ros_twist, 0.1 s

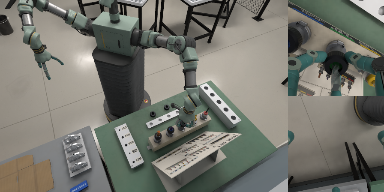R 397 -335 238, 0 0 -100, 0 100 0, 142, tips 0 -82 147, 71 41 147, -71 41 147. L 453 598 140, 0 0 -100, -97 -24 0, 35, tips 0 25 146, 22 -12 146, -23 -13 146. Base. Camera 972 519 1044, -56 -18 -80, -32 95 1

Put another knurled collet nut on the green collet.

right_twist: {linear: {x: -0.001, y: -0.004, z: -0.001}, angular: {x: 0.00, y: 0.00, z: 0.00}}
right_gripper: {position: 0.142}
right_thumb: {thumb_x: 0.000, thumb_y: 0.000, thumb_z: 0.000}
right_index: {index_x: 0.000, index_y: 0.000, index_z: 0.000}
right_middle: {middle_x: 0.000, middle_y: 0.000, middle_z: 0.000}
left_twist: {linear: {x: 0.000, y: 0.000, z: 0.000}, angular: {x: 0.00, y: 0.00, z: -1.56}}
left_gripper: {position: 0.020}
left_thumb: {thumb_x: 0.000, thumb_y: 0.000, thumb_z: 0.000}
left_index: {index_x: 0.000, index_y: 0.000, index_z: 0.000}
left_middle: {middle_x: 0.000, middle_y: 0.000, middle_z: 0.000}
cmd_vel: {linear: {x: 0.000, y: 0.000}, angular: {z: 0.00}}
